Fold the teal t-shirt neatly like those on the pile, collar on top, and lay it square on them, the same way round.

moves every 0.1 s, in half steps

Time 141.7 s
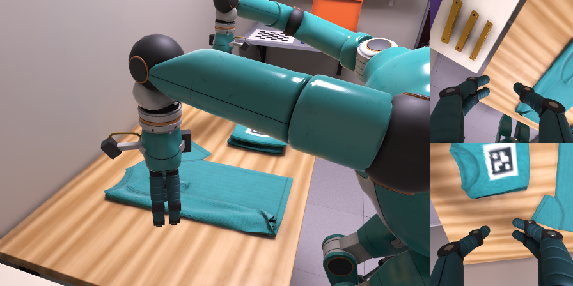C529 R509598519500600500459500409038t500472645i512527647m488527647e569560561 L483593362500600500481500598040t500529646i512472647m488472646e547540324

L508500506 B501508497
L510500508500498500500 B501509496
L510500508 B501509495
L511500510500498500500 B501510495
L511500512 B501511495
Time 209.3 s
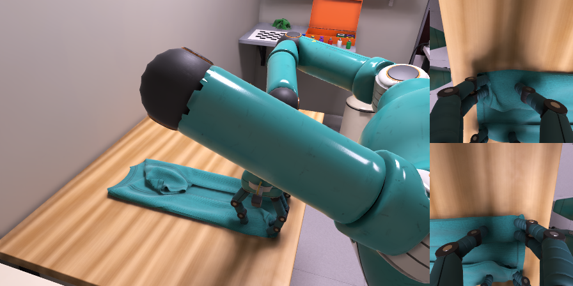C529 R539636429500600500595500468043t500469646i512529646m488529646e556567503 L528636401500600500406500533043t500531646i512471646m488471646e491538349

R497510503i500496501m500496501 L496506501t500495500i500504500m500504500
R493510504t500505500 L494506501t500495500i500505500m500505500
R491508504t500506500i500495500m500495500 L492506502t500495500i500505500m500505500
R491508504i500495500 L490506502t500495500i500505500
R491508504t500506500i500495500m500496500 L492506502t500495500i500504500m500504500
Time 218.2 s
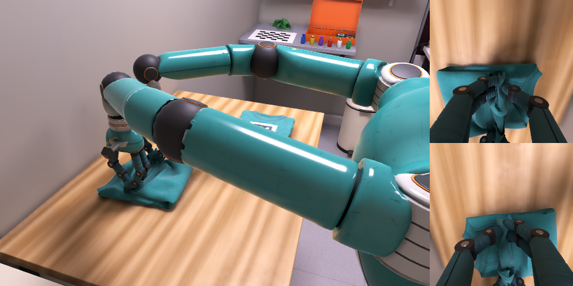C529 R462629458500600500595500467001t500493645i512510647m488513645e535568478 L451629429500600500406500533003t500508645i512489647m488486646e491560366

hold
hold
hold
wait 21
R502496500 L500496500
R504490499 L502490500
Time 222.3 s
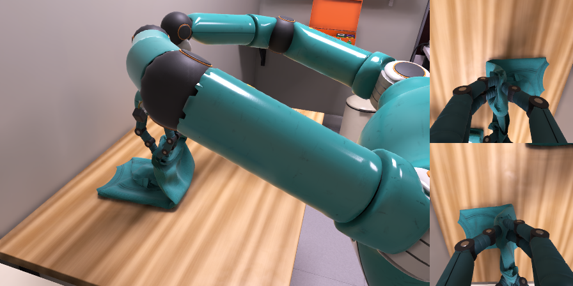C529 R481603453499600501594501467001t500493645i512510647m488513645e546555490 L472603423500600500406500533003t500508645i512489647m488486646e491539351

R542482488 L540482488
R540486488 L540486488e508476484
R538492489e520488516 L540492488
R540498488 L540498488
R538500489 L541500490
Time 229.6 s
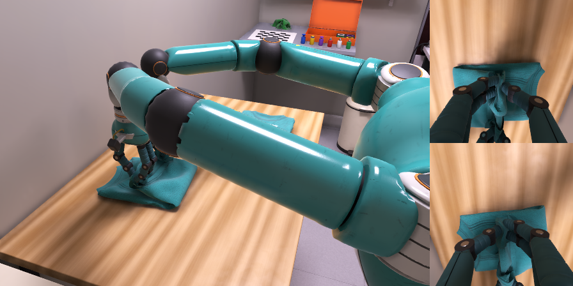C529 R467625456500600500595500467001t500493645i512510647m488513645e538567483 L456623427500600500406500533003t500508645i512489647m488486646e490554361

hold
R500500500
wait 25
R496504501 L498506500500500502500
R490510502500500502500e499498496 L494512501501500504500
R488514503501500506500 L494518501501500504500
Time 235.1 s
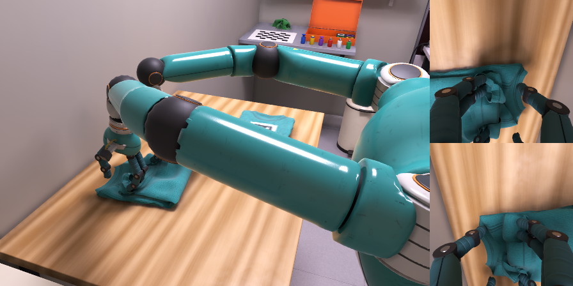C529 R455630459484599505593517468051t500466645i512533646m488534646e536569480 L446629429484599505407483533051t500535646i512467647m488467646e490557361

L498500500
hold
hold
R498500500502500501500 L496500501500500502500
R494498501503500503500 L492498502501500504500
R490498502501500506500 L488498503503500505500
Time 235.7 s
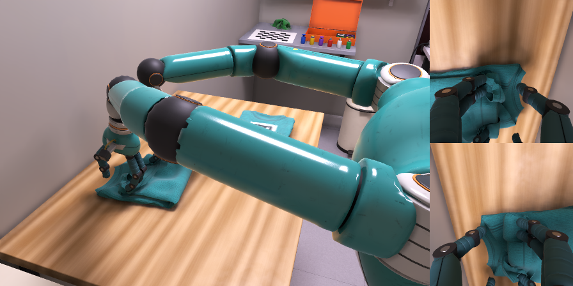C529 R454630459482598507593519468051t500466645i512533646m488534646e536569480 L445629430482598506407481532051t500535646i512467647m488467646e490557361

R486498503502500508500 L486498503504500507500
R485500506502500510500 L484500504504500509500
R485500506504500509500 L482498504502500510500
R485498506504500509500 L481498505502500510500
R484498504504500509500 L482498504504500509500e500492502
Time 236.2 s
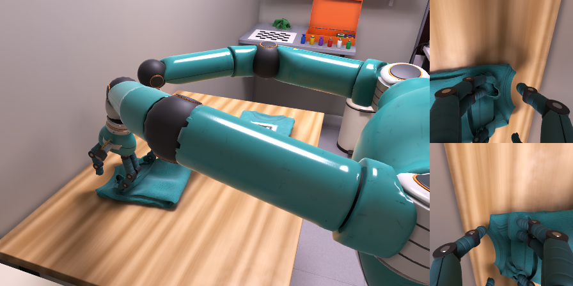C529 R450629461475596509591527469051t500466645i512533646m488534646e536569481 L440629431474596509409473532051t500535646i512467647m488467646e489557361

R484498504502500510500 L482500504504500509500
R484500504502500510500 L482498504504500509500
R486500503502500508500 L484502502502500508500
R486498503504500507500 L484498502502500508500
R488498503504500507500 L486498503502500508500
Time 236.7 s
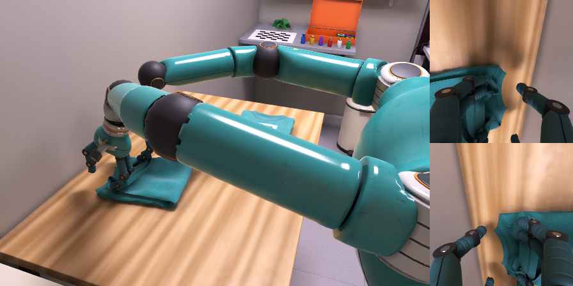C529 R446629462467594511589535469051t500466645i512533646m488534646e536569481 L435628432467594511412465531051t500535646i512467647m488467646e490556361

R492500502501500506500 L490500502
L497500503500500502500
hold
L500500500
hold
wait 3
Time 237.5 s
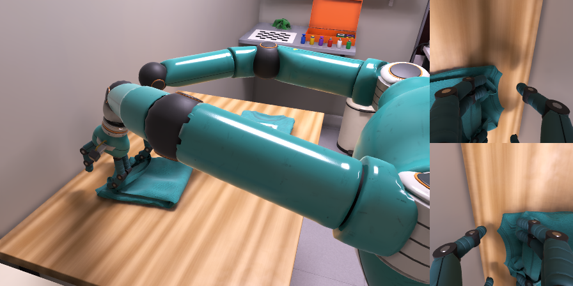C529 R445629462465593512588537470051t500466645i512533646m488534646e537569481 L434628432465593512412463531051t500535646i512467647m488467646e490556361

R496500501 L496500501
R493500504 L492500502502500501500
R488502503 L489502505
R484502504500500502500 L484502504
R481502507 L482502504
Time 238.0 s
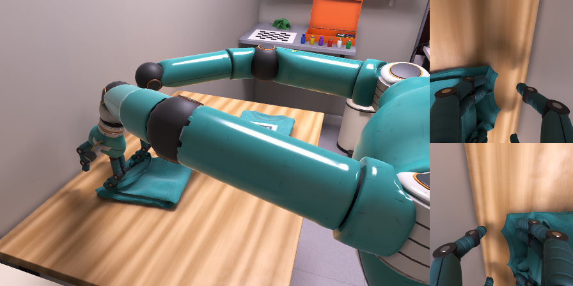C529 R442629463464592512587538470051t500466645i512533646m488534646e535570479 L431629433464593513413462530051t500535646i512467647m488467646e490558363

R481502509502500501500 L481502505500498502500
R482502504 L481502505
R481502507500500502500 L481502505500500502500
R481502505500500502500 L481502505
R481502507500500502500 L481502507500500502500
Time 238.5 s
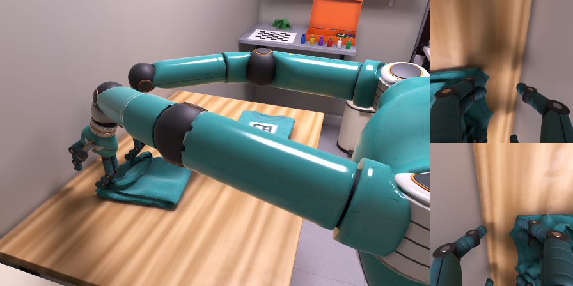C529 R437630464463592513587539470051t500466645i512533646m488534646e532571474 L426629434463592513413461530051t500535646i512467647m488467646e492562367

R481500505501500504500 L481500505501500504500
R483502506 L482502504
R486502503 L486502503
R491500504 L491502504
R496500501
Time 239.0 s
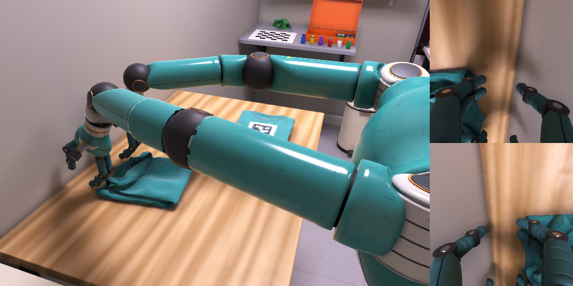C529 R433630466462591513586540470051t500466645i512533646m488534646e530572469 L422629435462592513413460530051t500535646i512467647m488467646e494567372

hold
hold
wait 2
R500496500t500495500i500505500m500504500 L500496500t500504500i500496500m500496500
R500492500t500487500i500513500m500513500 L500490500t500513500i500487500m500487500
R502484500499500496500t500486500i500514500m500514500 L501484498500500498500t500514500i500486500m500486500
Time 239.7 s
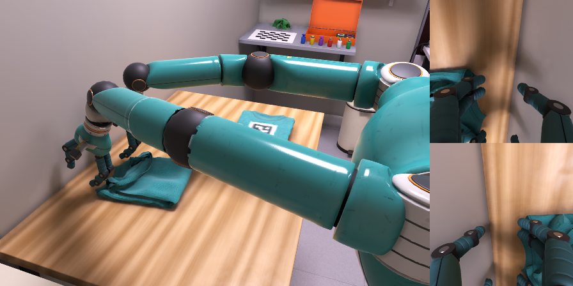C529 R433629466462591513586541470060t500461645i512538647m488538646e530572469 L422628435462591513414460530059t500539646i512462647m488462646e494566372

R506478499499500494500m500510500 L505478497499500494500
R508472498497500495500 L507474496498500492500m500495500
R512468497496500493500 L512470497496500493500
R520464497498500490500 L519466493496500491500
R527464494497500488500 L526464490495500489500
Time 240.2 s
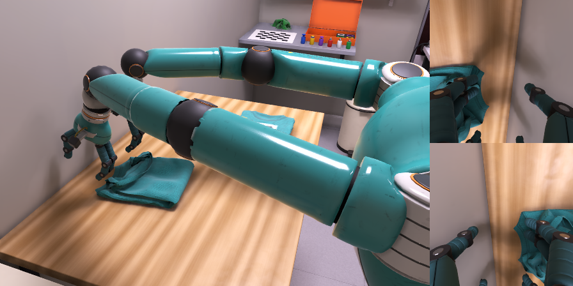C529 R436622465468594511589534469079t500451645i512548646m488547646e530568468 L425621434468594511411466531079t500549646i512452647m488452647e495563373

R541460492495500487500 L539462483495500487500
R553460489494500485500e519466537 L551462480494500485500
R559468488494500485500 L554468477494500485500
R558478486494500485500 L557480478494500485500
R554488487495500487500 L555488481497500486500
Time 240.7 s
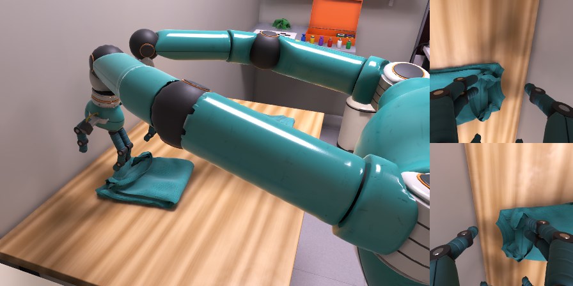C529 R450613462480598507592521468079t500451645i512548646m488547646e535561477 L438612429480598507408479532079t500549646i512452647m488452647e491552363

R552494486495500487500 L551496482497500486500
R550498486495500489500 L547496483495500489500
R544500487496500491500 L544498485496500491500
R535500490498500492500 L535500490498500492500
R521500493499500494500 L521500493e500488490
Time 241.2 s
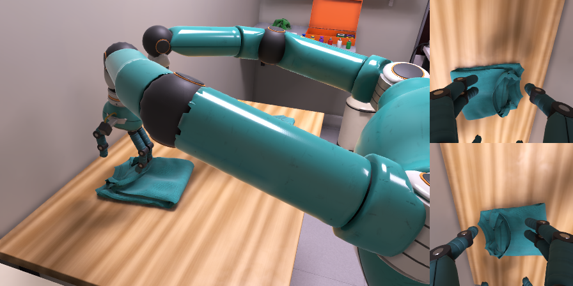C529 R463612459489599504594512468079t500451645i512548646m488547646e540560484 L451612425489599504406488532079t500549646i512452647m488452647e490547355

R510500498 L509500496
R504500499 L501500498500500498500
L500500500
hold
Rt500506500i500495500m500495500 Lt500495500i500504500m500504500
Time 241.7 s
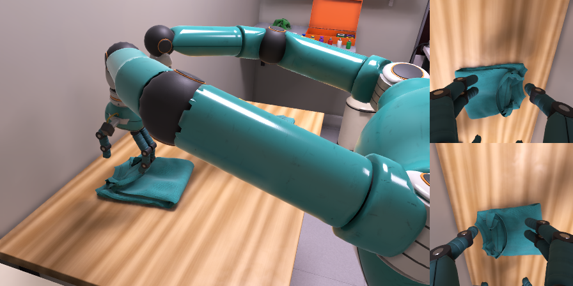C529 R464612459490599503594511467079t500451645i512548646m488547646e540560485 L452611424490599504406490532079t500549646i512452647m488452647e490546355

R499506496499500502500t500513500i500488500m500487500 L503504503502500501500t500487500i500512500m500512500
R498510492497500505500i500488500 L504510507505500503500i500512500m500512500
R495518489496500509500t500501500i500499500m500499500e509502512 L505518511509500504500t500490500i500511500m500511500
R494522485495500512500t500505500i500495500m500496500e512506516 L506522515512500505500t500496500i500504500m500504500
R494526485495500514500t500503500i500497500 L508524517512500507500t500498500i500503500m500503500
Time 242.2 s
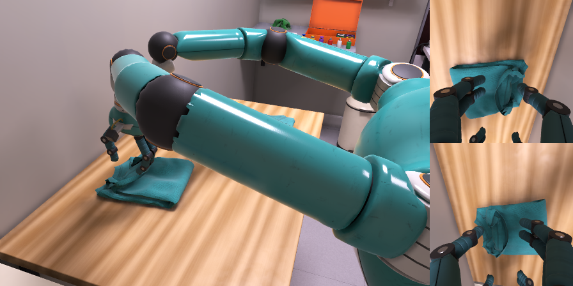C529 R463615456484599501593515467060t500461645i512539646m488538646e542561487 L453615426487599509406485532053t500535646i512465647m488465647e489547353

R494528485495500514500t500505500 L509524519512500507500t500494499i500505499m500504499
R495528489496502511500t500513498i500490499m500490499 L506526515512500505500t500488497i500510498m500509498
R494526491496502509500t500503500i500498500m500498500 L505526511509498504500t500501500i500501500m500501500
R494526491497500507500t500498500 L504526507507498504500t500504501i500497501m500498501
R496526493497500507500 L502526508505500505500
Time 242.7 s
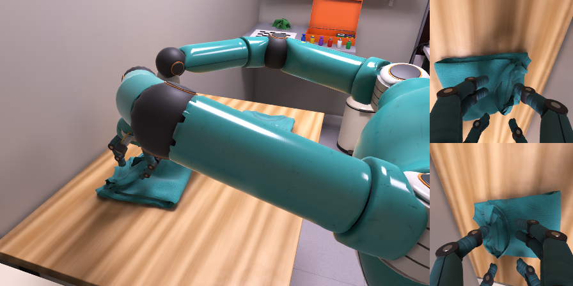C529 R462622453475597497591523466045t500469645i512532646m488531646e543566490 L455622430482597518407477529045t500532645i512470646m488469646e488549350

R495526495497500507500 L499524506505500503500
R493524497499500506500 L498524509503500503500t500501500
R493522497 L496522507503500503500
R495520497499500502500 L495522505
R496516499 L497516503502500501500
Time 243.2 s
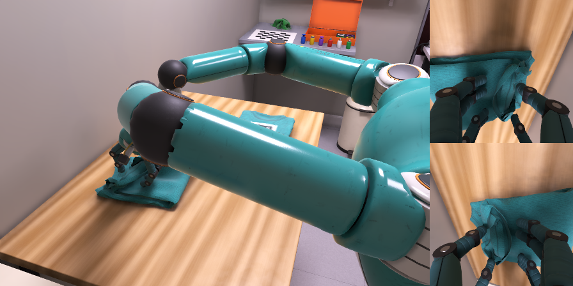C529 R460629452470595496590526465050t500466645i512533646m488532646e544570491 L454628432479595521408473528049t500534646i512467647m488468647e487552351

R496510501500500502500 L498510500
hold
R500502500
hold
hold
R498500500 L496500501
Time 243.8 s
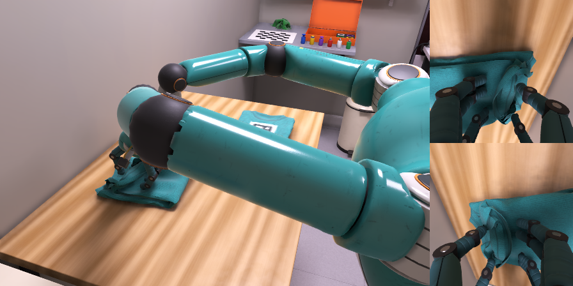C529 R460630452470595496590527465050t500466645i512533646m488532646e544571491 L453629432478595522408473528049t500534646i512467647m488468647e487552351

R493500504 L492500502
R487500505500502502500 L487500505500500502500
R483500506 L483500506
R481500505501500504500 L481500505501498504500
R479498505 L479500505
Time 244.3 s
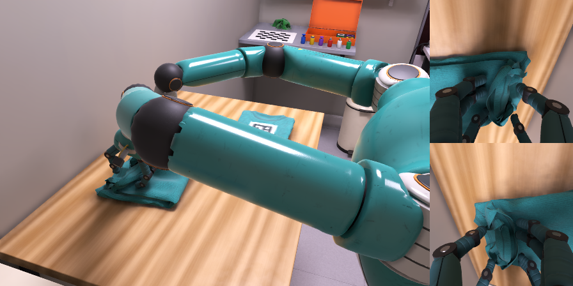C529 R456630453468595497589529465050t500466645i512533646m488532646e542571489 L450629433477595522408471527049t500534646i512467647m488468647e487554352

R479498507 L479500507500500502500
R477500507503500503500 L479500507500500502500
R477500507 L479498505501500504500
R479500507501502504500 L481500505
R479498507 L481500507503500503500
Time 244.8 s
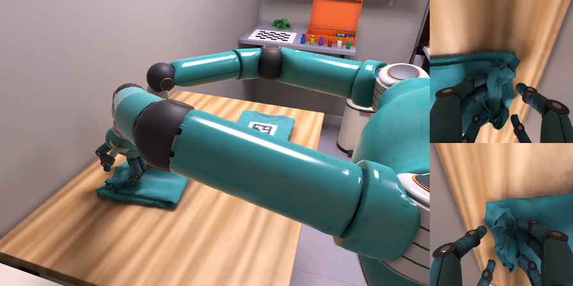C529 R450630455466594498588531465050t500466645i512533646m488532646e540572486 L444629435475594522409469527049t500534646i512467647m488468647e487556355

R479500505500500502500 L479500507
R479500505501500504500 L479500505501498504500
R481500507 L481500505
R487500505 L486500503500500502500
R490498502500500502500 L490500502
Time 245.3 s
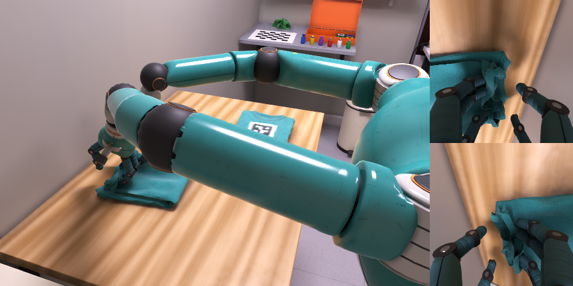C529 R445630456464593498588533465050t500466645i512533646m488532646e537573482 L439629436472593523409467526049t500534646i512467647m488468647e488558358

hold
R498500500
hold
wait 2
R498500500 L496500501
R495500503 L492500502500500502500
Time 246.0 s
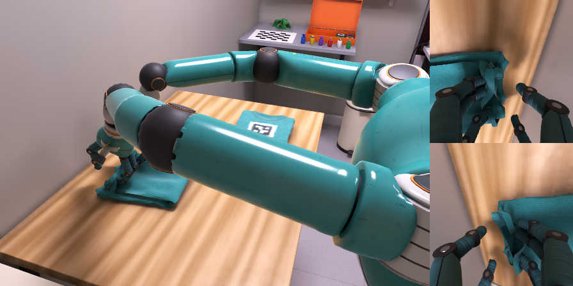C529 R444630456463593499587534465050t500466645i512533646m488532646e537573482 L438629437472593523410466526049t500534646i512467647m488468647e488559358

R489500505500500502500 L488500503
R485500506 L486500501500500502500
R483500506502500501500 L484500502
R481500509503500503500 L480500503501500504500
R481500509 L480502503
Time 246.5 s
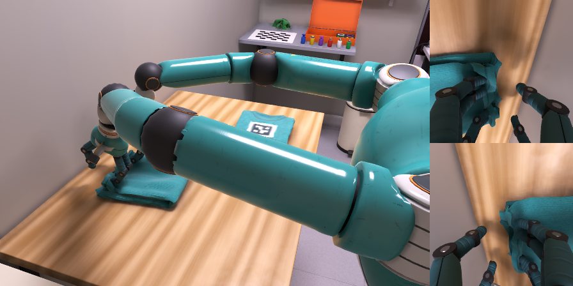C529 R440630458462592500587536465050t500466645i512533646m488532646e535573479 L434629437470592524410464526049t500534646i512467647m488468647e488561360

R483500508501502504500 L480500501501498504500
R481498507 L480500503
R481500507500500502500 L480500503503500503500
R481500507501500504500 L480500503
R483500508 L478500501501500504500
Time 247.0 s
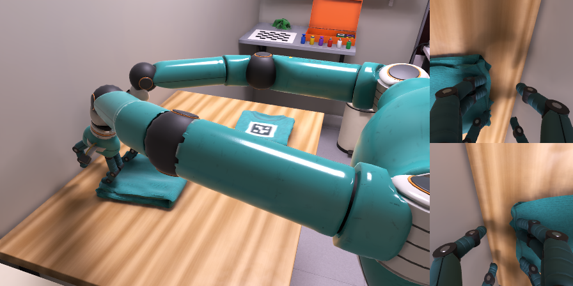C529 R435630460459591500585538465050t500466645i512533646m488532646e533574474 L428629438468591525411462525049t500534646i512467647m488468647e489563362

R483500508 L480502503
R483500508500500502500 L482500502
R487500505 L486500501500498502500
R491500504500500502500 L492500502
L496500501500500502500
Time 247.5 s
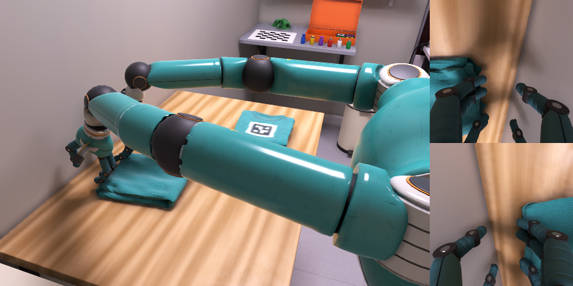C529 R431630462458591501585540465050t500466645i512533646m488532646e531575470 L424629438466591525412460525049t500534646i512467647m488468647e491566366

hold
hold
hold
R500496502t500504500i500495500m500495500 L500494500t500495500i500505500m500505500
R502490501500502500500 L500488498500500498500
R504480501500502498500t500504500i500495500 L499480496t500495500i500505500
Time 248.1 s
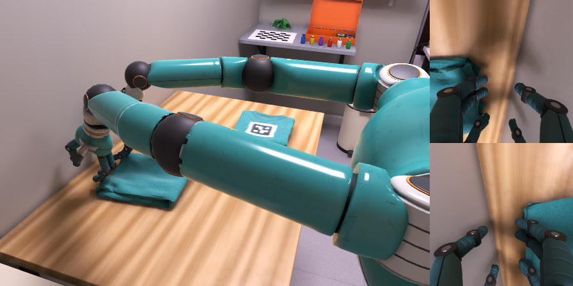C529 R431629462458591501585540464044t500468645i512530646m488529646e531574470 L424628438466591525412460525043t500531646i512470647m488471647e491566366

R505474503497504497500i500498500m500499500 L501474496500500498500t500495499i500504499m500504499
R509466504495508497500t500508498i500494499m500494499 L504468493499500496500t500499500i500501500m500501500
R512464505493512496500t500502500i500498500m500498500e506474509 L508466490499502494500i500501500
R516466506490516494500t500507499i500494499m500494499 L510466491497502495500
R520470506490518494500t500498501i500501500m500502500 L512470491497500495500
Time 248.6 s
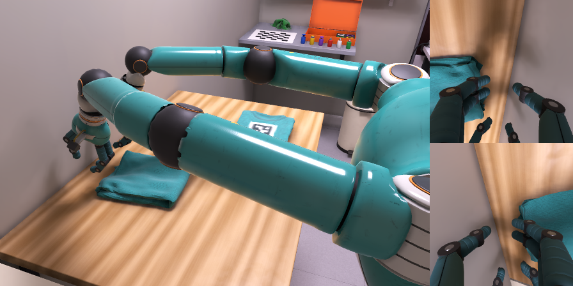C529 R434620463461592500582535455033t500474645i512525646m488525646e531569472 L425620436470592524411464526038t500528645i512473647m488473647e490561364

R524474505488524495500m500502501 L518474490499500494500
R530476505484532494500i500503501m500503501 L524478488498500492500
R536478504482542492500 L532478486496500493500
R542480504479548491500 L539480484496500493500
R546480503479554491500 L545482481496498493500e496462466
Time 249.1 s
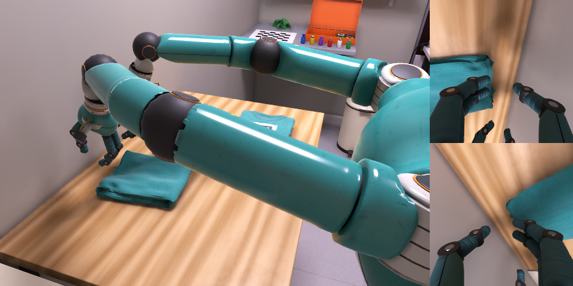C529 R443614465467594498564521426037t500472645i512527647m488527647e536565480 L433613433475594522408470526038t500528646i512473647m488473647e489554358

R548482503477560489500 L549484480496498491500
R549484501477564489500e526482533 L551484482496498491500
R551488498479566491500 L551488482496498491500
R548488495481568490500 L551490482496498493500
R548494495481568490500 L551492480497498495500
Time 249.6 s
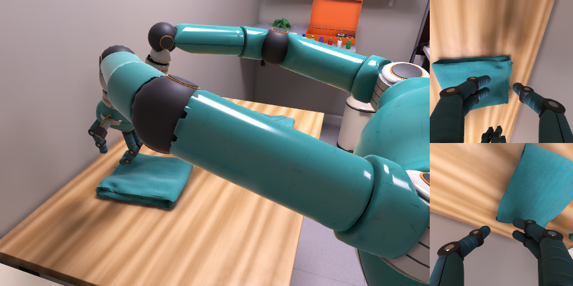C529 R456610465474597498510500401037t500472645i512527647m488527647e543562489 L447610427481597518406477525038t500528646i512473647m488473647e488545349

R543494492482564494500 L545494483497498495500
R541498490482560494500 L542498486
R538500489484558494500e521492520 L540500488499500496500
R536502487486558495500 L538502489499500496500
R536502485487558497500 L537504489497498497500
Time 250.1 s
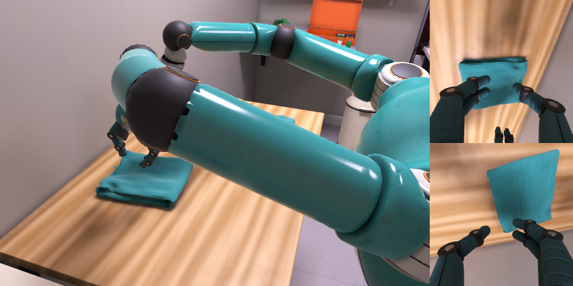C529 R467609462478597498455487412037t500472645i512527647m488527647e549560495 L458609424484597516405480525038t500528646i512473647m488473647e488541343

R536506487486558495500 L537506491
R534508488486558495500 L535506494
R531508484487556497500 L536508496500498498500
R531510484487556497500e515496513 L538510497
R533512484487558497500 L536512498500500498500
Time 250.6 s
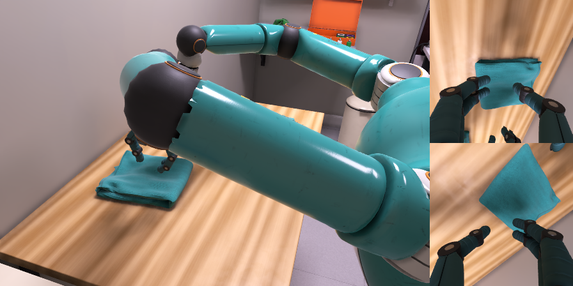C529 R477611458480598498416481449037t500472645i512527647m488527647e553560499 L468611422485598515404482523038t500528646i512473647m488473647e489539341

R533514484487558497500 L536514498498500499500
R531516484487556497500 L535514500
R527518483489554496500 L533516502500498498500
R524516482489550498500 L531516501
R523516482491544498500 L527516500500500498500
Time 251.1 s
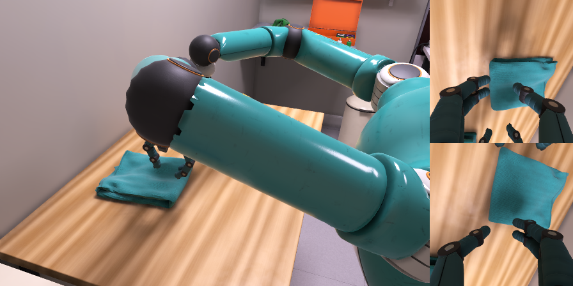C529 R485615453480598498402480500037t500472645i512527647m488527647e556562502 L478615422486598514404483522038t500528646i512473647m488473647e489538341

R520514487491536498500e502498501 L521514501
R512512491494526499500 L515512501
R506506492496516501500 L510508500
hold
hold
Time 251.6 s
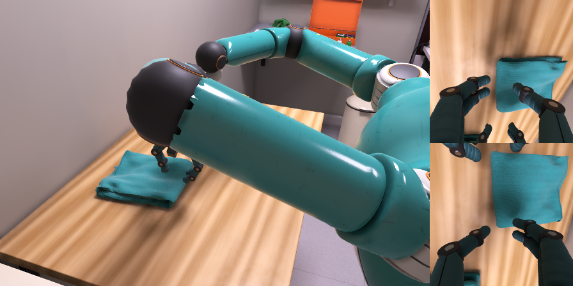C529 R488618451480598497404481522037t500472645i512527647m488527647e557562502 L481618422486598514404483523038t500528646i512473647m488473647e489539342

hold
R500506500 L500506500e503496505
R500512500 L498512500
R500520500 L498518500
R498526500502500500500 L498524500
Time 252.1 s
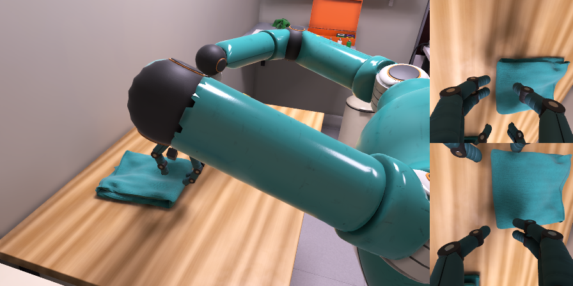C529 R488620451480598497404481522037t500472645i512527647m488527647e557563502 L481620422487598514404484523038t500528646i512473647m488473647e489539343

R498530499 L500528500498500500500
R498530499 L500528500
R498530500 L498530500
R500530500 L498530500
R500530498502500500500 L500530500
